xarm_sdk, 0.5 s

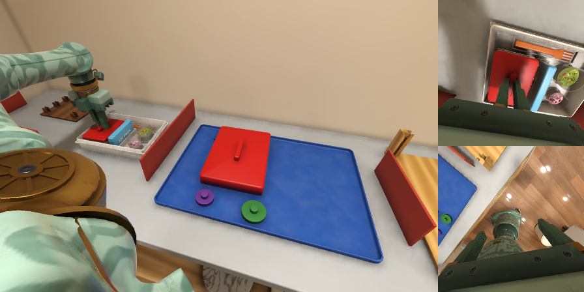R 382 -153 293, 0 0 -100, 0 -100 0, 110. L 204 762 62, 1 0 -100, 61 -79 1, 11. Base. Head 52 40. Camera 144 64 461, 48 60 -64, 78 -62 0
right.set_servo_cartesian([382.3, -153.4, 292.7, -179.9, 0.1, 0.0])
right.set_gripper_position(850)
left.set_servo_cartesian([204.0, 762.1, 62.2, 179.5, -0.4, 37.4])
left.set_gripper_position(84)
base.move(0.0, 0.0, 0.0)
head.move(51.5, 40.1)

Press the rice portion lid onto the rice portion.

right.set_servo_cartesian([382.8, -151.5, 292.9, -180.0, 0.1, 0.0])
left.set_servo_cartesian([204.4, 762.0, 54.8, 179.6, -0.6, 37.4])
left.set_gripper_position(200)
base.move(0.2, 0.0, 0.0)
